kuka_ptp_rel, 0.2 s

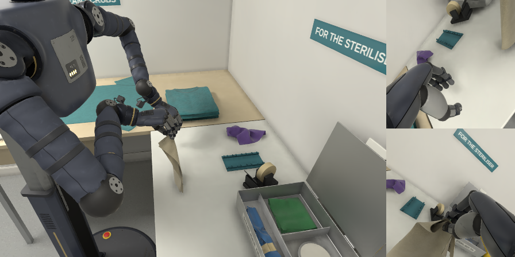R joints 38 16 -99 124 -32 -97 82, 366 63 1102, 49 12 -86, 84 21 50, 0, tips 15 36 126, 22 51 126, 3 52 127, -13 47 122, -28 49 109. L joints 15 76 -78 123 -14 -41 90, 318 300 952, 1 0 -100, -99 15 -1, 41, tips 16 -19 124, 21 -75 125, 3 -75 125, -13 -76 121, -27 -78 109. Torso joints 937. Base. Camera 496 -663 1611, -6 83 -56, 100 6 -1

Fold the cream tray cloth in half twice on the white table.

R: PTP_REL {A1 0.25, A2 -0.02, A3 1.25, A4 -0.81, A5 1.88, A6 1.18, A7 -0.03}
L: PTP_REL {A1 0.04, A2 -0.02, A3 0.01, A4 -0.05, A5 0.08, A6 0.05, A7 -0.05}
L: GRIP(41.5)
